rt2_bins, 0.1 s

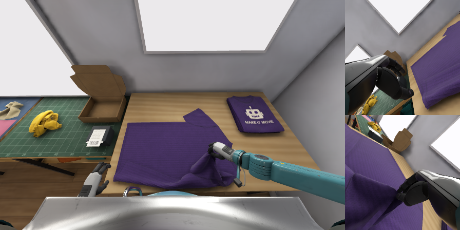R 327 -207 93, 18 14 -97, 77 60 23, 0, tips 17 44 122, 22 56 125, 5 53 124. L 222 296 113, 50 0 -87, -87 -1 -50, 52, tips 15 -14 124, 21 -80 125, 4 -80 125. Base. Head 0 52. Camera 115 0 689, 62 0 -79, 0 -100 0

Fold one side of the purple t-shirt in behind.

0 134 127 123 126 131 123 255 128 128 128 128 128 128 128 128 128 128 128 128 128 128 128 117 128 128 128 128 128 128 128 128 128 128 128 128 128 128
